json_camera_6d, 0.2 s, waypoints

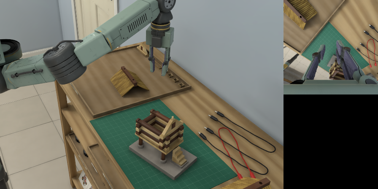R 60 -95 1194, -1 83 56, 95 18 -25, 32. Base. Camera 779, 1 -83 -56
{"arm": {"position": [0.060, -0.095, 1.194], "rotation": [0.308, -0.529, 0.790, 0.951, 0.177, -0.252], "gripper": 0.032}, "base": [0.000, 0.000, 0.000]}

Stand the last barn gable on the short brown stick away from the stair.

{"arm": {"position": [0.053, -0.121, 1.245], "rotation": [0.218, -0.547, 0.808, 0.976, 0.129, -0.176], "gripper": 0.032}, "base": [0.000, 0.000, 0.000]}
